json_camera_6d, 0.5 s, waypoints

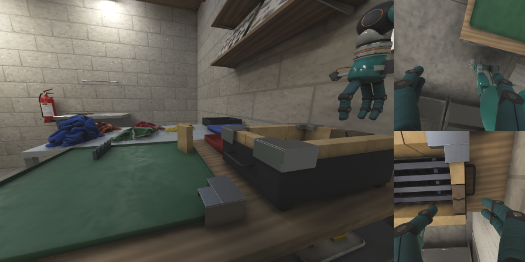R 456 -48 375, 0 98 20, 97 -5 24, 83, tips 0 -50 145, 12 49 147, -12 50 147. L -414 -79 -91, 0 98 20, 90 -9 43, 126, tips 0 75 145, 12 -74 147, -12 -74 147. Base. Head -26 12. Camera 208, 0 -98 -20
{"right": {"position": [0.456, -0.048, 0.375], "rotation": [-0.247, -0.193, 0.950, 0.969, -0.051, 0.242], "gripper": 0.083, "thumb": [0.000, -0.050, 0.145], "index": [0.012, 0.049, 0.147], "middle": [-0.012, 0.050, 0.147]}, "left": {"position": [-0.414, -0.079, -0.091], "rotation": [-0.436, -0.177, 0.882, 0.900, -0.089, 0.427], "gripper": 0.126, "thumb": [0.000, 0.075, 0.145], "index": [0.012, -0.074, 0.147], "middle": [-0.012, -0.074, 0.147]}, "base": [0.000, 0.000, 0.000], "head": [-0.449, 0.202]}

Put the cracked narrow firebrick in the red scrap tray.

{"right": {"position": [0.454, -0.010, 0.383], "rotation": [-0.247, -0.200, 0.948, 0.969, -0.053, 0.241], "gripper": 0.053, "thumb": [0.000, -0.036, 0.145], "index": [0.012, 0.033, 0.147], "middle": [-0.012, 0.034, 0.147]}, "left": {"position": [-0.414, -0.079, -0.091], "rotation": [-0.436, -0.177, 0.883, 0.900, -0.089, 0.427], "gripper": 0.126, "thumb": [0.000, 0.075, 0.145], "index": [0.012, -0.074, 0.147], "middle": [-0.012, -0.074, 0.147]}, "base": [0.000, 0.000, 0.000], "head": [-0.447, 0.201]}
